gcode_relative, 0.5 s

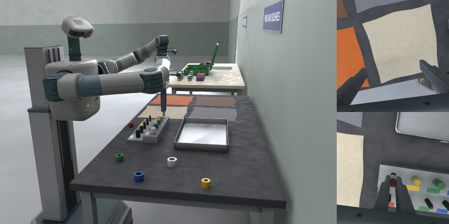R 483 145 88, 0 0 -100, 0 -100 0, 13. L 422 435 190, 0 0 -100, -9 -100 0, 128. Base. Camera 799 -1440 534, -17 95 -28, 98 18 -1

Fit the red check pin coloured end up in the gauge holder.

T1 G91 G1 X-1.0 Y-1.3 Z-7.4 A0.0 B-0.4 C0.0 S0.0
